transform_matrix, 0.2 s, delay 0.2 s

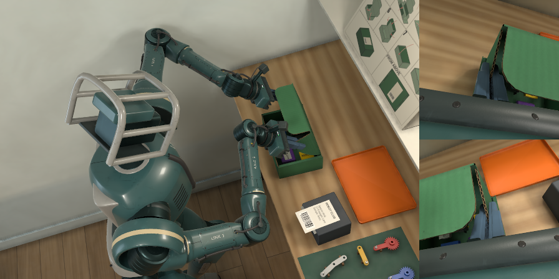R 492 176 153, 78 5 -62, 6 -100 -1, 2. L 471 380 154, 78 12 -62, 16 -99 1, 2. Base. Camera 352 -807 1591, -8 59 -80, 98 -8 -16
right matrix: 0.623 0.060 0.780 0.492 0.029 -0.998 0.053 0.176 0.781 -0.010 -0.624 0.153; gripper: 0.002
left matrix: 0.609 0.157 0.778 0.471 0.104 -0.988 0.117 0.380 0.786 0.010 -0.618 0.154; gripper: 0.002
base: 0.000 0.000 0.000

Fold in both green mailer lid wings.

right matrix: 0.441 0.062 0.895 0.476 0.015 -0.998 0.061 0.173 0.897 -0.013 -0.442 0.136; gripper: 0.000
left matrix: 0.436 0.157 0.886 0.454 0.085 -0.987 0.134 0.379 0.896 0.017 -0.444 0.138; gripper: 0.000
